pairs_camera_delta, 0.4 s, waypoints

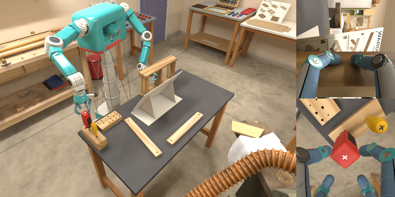R -384 66 1119, -3 76 65, -58 51 -63, 57, tips 0 -35 123, 35 0 123, 0 35 123, -35 0 123. L 89 -195 1636, 71 46 -53, 50 -86 -7, 30, tips 0 20 123, 20 0 124, 0 -24 123, -22 0 124. Base. Camera 1033, 1 -76 -65

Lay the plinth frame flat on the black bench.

R: position x=+0 y=+0 z=+0 grip=-1 thumb thumb_x=+0 thumb_y=+0 thumb_z=+0 index index_x=+0 index_y=+0 index_z=+0 middle middle_x=+0 middle_y=+1 middle_z=+0 ring ring_x=+0 ring_y=+0 ring_z=+0 | L: position x=+2 y=+1 z=-1 rotation rx=+0.0 ry=+0.0 rz=+0.0 grip=-22 thumb thumb_x=+0 thumb_y=-20 thumb_z=-11 index index_x=-28 index_y=+0 index_z=-17 middle middle_x=+0 middle_y=+27 middle_z=-15 ring ring_x=+28 ring_y=+0 ring_z=-17 | base forward=+0 left=+0 turn_left=+0.0
